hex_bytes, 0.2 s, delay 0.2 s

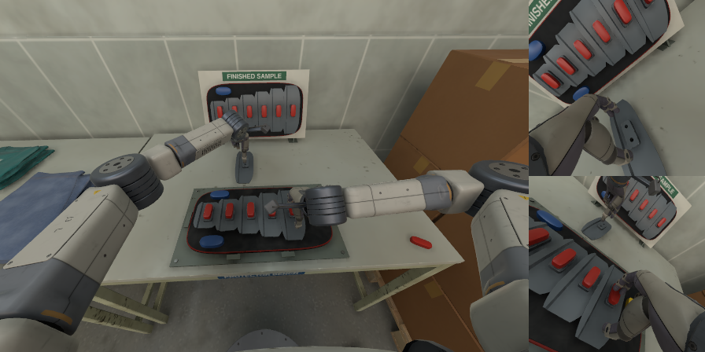R 95 468 316, -1 100 3, -5 -3 100, 62, tips 15 8 124, 24 85 126, 6 85 124, -10 41 64, -21 39 58. L -85 466 625, 0 100 0, 5 0 -100, 72, tips 15 -3 125, 24 -90 125, 6 -90 125, -10 -40 66, -22 -40 59. Base. Head -4 44. Camera 539, 0 69 72, 100 0 0

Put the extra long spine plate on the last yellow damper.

80480483180080080058B8008008008008008008008008008008008008008008008008008008008008003E6800800800800800800800800800800800800800800800800800800800800
